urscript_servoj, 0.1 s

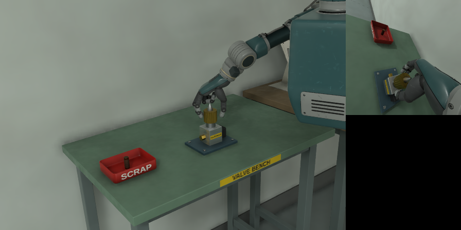R joints 97 76 -118 124 53 -42 44, 461 -225 116, -2 -1 -100, 93 36 -2, 54, tips 15 12 124, 24 81 125, 6 81 125, -10 40 66, -22 39 60. Torso joints 767. Base. Camera -107 854 604, 52 -77 -37, -84 -54 -6
servoj([1.6865, 1.3191, -2.0570, 2.1706, 0.9291, -0.7358, 0.7610])
rq_move(112)
set_thumb([0.015, 0.012, 0.124])
set_index([0.024, 0.081, 0.125])
set_middle([0.006, 0.081, 0.125])
set_ring([-0.010, 0.040, 0.066])
set_little([-0.022, 0.039, 0.060])
set_torso([0.767])
set_base([0.000, 0.000, 0.0000])

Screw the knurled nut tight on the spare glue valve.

servoj([1.7261, 1.3347, -2.0890, 2.0850, 1.2918, -0.6042, 0.2001])
rq_move(111)
set_ring([-0.010, 0.040, 0.065])
set_little([-0.021, 0.039, 0.060])
set_base([0.000, 0.000, -0.0003])
